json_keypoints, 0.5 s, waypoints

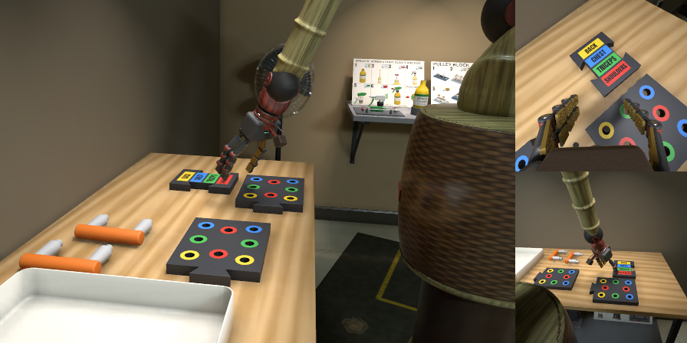R 621 -122 86, 46 -16 -87, -50 -86 -10, 91. Base. Camera 278 953 444, 24 -92 -31, -96 -27 3
{"arm": {"points": [566.3, -102.8, 190.8, 648.7, -74.3, 91.3, 593.5, -170.5, 80.5]}, "base": [0.0, 0.0, 0.000]}

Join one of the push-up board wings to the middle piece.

{"arm": {"points": [527.1, -67.1, 204.4, 599.7, -43.4, 96.3, 503.5, -96.6, 77.6]}, "base": [0.0, 0.1, 0.000]}
